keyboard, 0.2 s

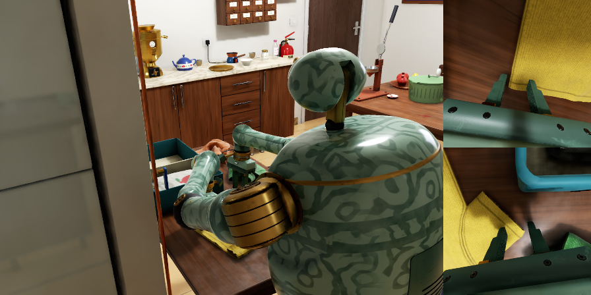R 35 726 1332, -9 99 -8, -65 0 76, 38. L -112 725 1091, -17 97 -16, 64 -1 -77, 38. Base. Camera 1520, -2 38 92, 100 5 0

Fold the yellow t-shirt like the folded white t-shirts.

R> d3 r1 s3 x7 L> d3 s3 x6
